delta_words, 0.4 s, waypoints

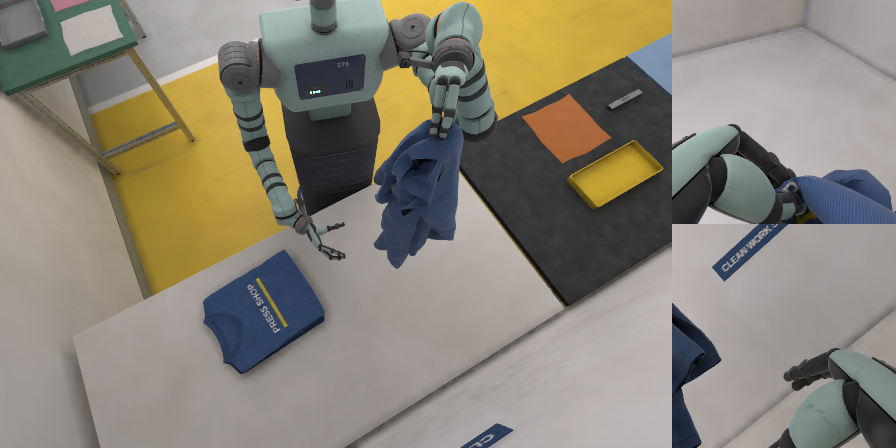R -8 1021 346, 100 4 0, 0 0 -100, 81, tips 13 -10 103, 18 89 104, 3 90 105. L 141 450 324, -15 50 -85, 8 87 49, 1, tips 12 -28 105, 18 -41 105, 4 -42 106. Base. Camera 2051, -2 93 36, 100 3 0

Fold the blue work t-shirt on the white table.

R right 2 up 1 near 2 ccw 2t500503501i500497501m500496500 L left 1 up 1 away 2 cw 2 close 1t504466483i497520490m500512493
